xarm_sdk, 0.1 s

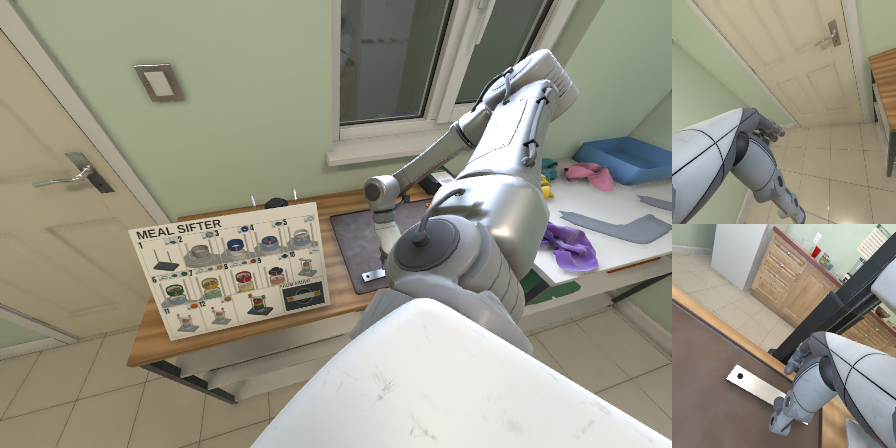R 221 -477 53, 0 0 -100, -80 59 0, 23, tips 15 24 122, 17 78 124, 7 47 80, -11 44 71. L 490 448 372, 0 0 -100, -100 0 0, 104, tips 9 10 133, 25 -112 135, 6 -113 135, -11 -113 131. Base. Head -51 45. Camera 104 -64 626, 44 -55 -71, -78 -62 0
right.set_servo_cartesian([221.2, -477.1, 52.7, -179.9, 0.0, -126.5])
right.set_gripper_position(186)
right.move_thumb(15.3, 23.6, 121.7)
right.move_index(17.2, 78.2, 123.5)
right.move_middle(7.2, 46.9, 79.8)
right.move_ring(-10.7, 43.9, 71.1)
left.set_servo_cartesian([490.1, 448.4, 371.9, 179.9, -0.1, -90.0])
left.set_gripper_position(850)
left.move_thumb(8.8, 9.9, 133.1)
left.move_index(24.9, -112.5, 134.8)
left.move_middle(6.5, -112.6, 135.3)
left.move_ring(-11.4, -113.3, 131.3)
base.move(0.0, 0.0, 0.0)
head.move(-51.5, 45.1)

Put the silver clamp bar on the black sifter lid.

right.set_servo_cartesian([222.7, -476.5, 46.1, -180.5, 0.1, -126.0])
right.set_gripper_position(185)
right.move_thumb(16.0, 24.2, 121.9)
right.move_index(17.0, 77.7, 123.6)
right.move_middle(7.2, 46.8, 79.4)
right.move_ring(-10.7, 43.9, 70.5)
left.set_servo_cartesian([490.0, 448.3, 371.9, 179.9, -0.1, -90.0])
base.move(0.0, 0.1, 0.0)
head.move(-51.3, 45.0)
